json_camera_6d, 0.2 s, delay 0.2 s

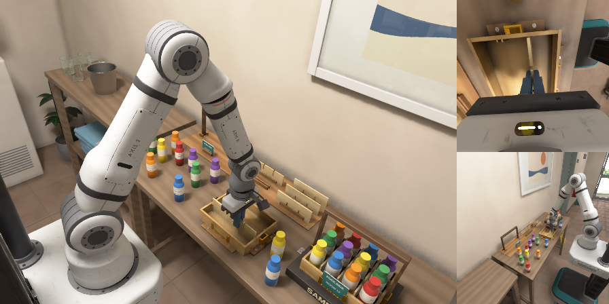R 30 216 999, -6 81 58, -72 37 -59, 3. Base. Camera 793, 6 -81 -58
{"arm": {"position": [0.030, 0.216, 0.999], "rotation": [0.695, 0.453, -0.559, -0.717, 0.373, -0.589], "gripper": 0.003}, "base": [0.000, 0.000, 0.000]}

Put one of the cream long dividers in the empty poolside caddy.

{"arm": {"position": [0.030, 0.220, 1.002], "rotation": [0.696, 0.450, -0.560, -0.716, 0.377, -0.587], "gripper": 0.020}, "base": [0.000, 0.000, 0.000]}
